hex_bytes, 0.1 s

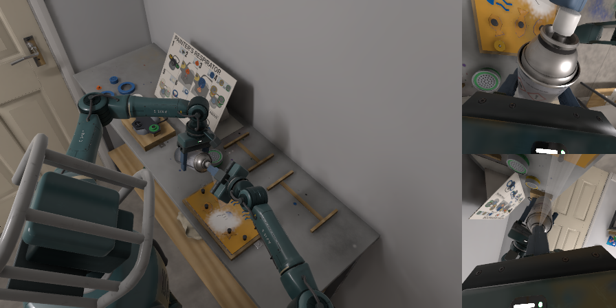R -60 841 643, -56 37 74, -57 47 -67, 0. L -127 900 715, -13 96 -24, -81 -24 -53, 66. Base. Camera 1049, 0 77 64, 100 0 0

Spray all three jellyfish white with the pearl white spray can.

80F7E87FB800800800FFF8047E57F98008008007D7800800800
